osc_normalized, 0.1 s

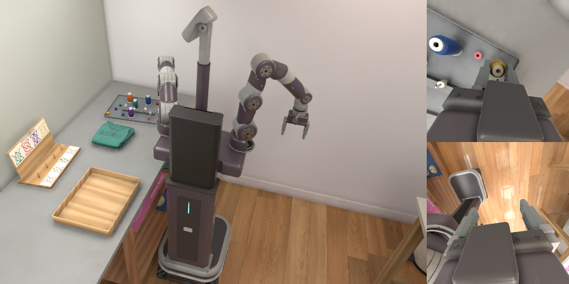R 170 -427 279, 0 0 -100, 0 -100 0, 94. L 585 407 56, 36 15 -92, 39 -92 0, 35. Base. Camera -1284 -294 1316, 76 14 -63, 24 -97 7

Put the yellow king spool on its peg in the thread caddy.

[0.000, 0.000, 0.000, 0.000, 0.000, 0.000, -1.00, 0.001, 0.002, 0.081, -0.002, 0.004, 0.000, 0.39, 0.000, 0.000, 0.000]
